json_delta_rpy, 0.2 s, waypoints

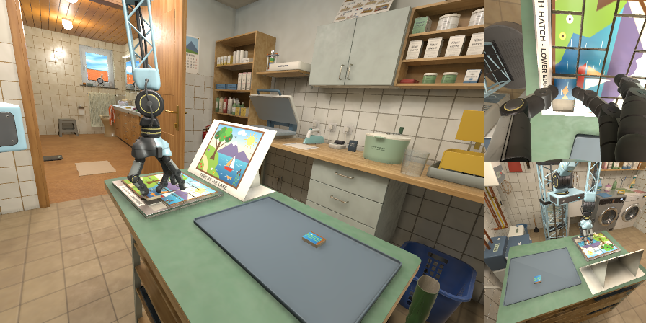R 490 -49 59, 0 0 -100, 97 -25 0, 24, tips 0 -25 176, 30 95 176, 0 22 178, -30 96 176. Base. Camera 30 -651 363, 84 48 -26, 51 -86 8

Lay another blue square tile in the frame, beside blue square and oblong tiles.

{"arm": {"position": {"x": -0.1, "y": -0.6, "z": -0.2}, "rotation": {"roll": 0.3, "pitch": 0.1, "yaw": 0.0}, "grip": 0.06, "thumb": {"thumb_x": 0.0, "thumb_y": 6.6, "thumb_z": -1.7}, "index": {"index_x": 0.0, "index_y": -0.1, "index_z": 0.1}, "middle": {"middle_x": 0.0, "middle_y": -10.6, "middle_z": -3.4}, "ring": {"ring_x": 0.0, "ring_y": 0.4, "ring_z": -0.1}}, "base": {"forward": 0.2, "left": 0.0, "turn_left": 0.0}}
